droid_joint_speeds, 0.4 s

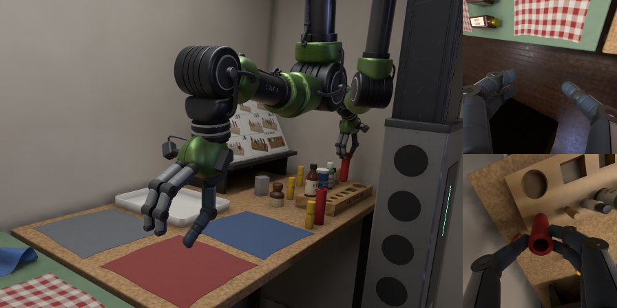R joints 56 -3 94 -32 -66 -124, 263 -580 950, -1 2 -100, 26 97 2, 21, tips 0 -20 146, 12 19 147, -12 19 146. L joints 88 -16 115 0 -107 0, 93 552 1003, 2 52 -86, -3 -86 -52, 60, tips 0 39 145, 12 -38 146, -12 -38 146. Torso joints 845. Base. Camera -294 959 1226, 58 -80 -19, -80 -60 6

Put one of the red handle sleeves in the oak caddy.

[0.00, 0.01, -0.04, -0.01, 0.03, 0.02, 0.95, 0.000, 0.000, 0.000, 0.000, 0.000, 0.000, 0.000, 0.000, 0.000, 0.00, 0.00, 0.00, 0.00, 0.00, 0.00, 0.52, 0.000, 0.000, 0.000, 0.000, 0.000, 0.000, 0.000, 0.000, 0.000, 0.000, 0.000, 0.000, 0.000]
